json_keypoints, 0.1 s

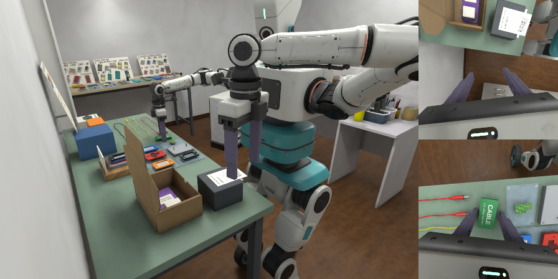R 315 -527 12, 0 0 -100, 23 97 0, 60. L 407 235 226, 0 0 -100, -96 -28 0, 84. Base. Camera 740 620 519, -48 -78 -41, -84 54 -4
{"right": {"points": [315.4, -527.8, 132.4, 306.0, -566.3, 12.3, 324.5, -488.4, 12.6]}, "left": {"points": [406.2, 235.0, 346.0, 357.1, 220.6, 225.8, 456.3, 249.9, 226.2]}, "base": [0.0, 0.0, 0.000]}

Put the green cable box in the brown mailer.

{"right": {"points": [315.2, -527.9, 132.4, 306.3, -564.9, 12.2, 324.1, -489.8, 12.6]}, "base": [0.0, -0.1, 0.000]}
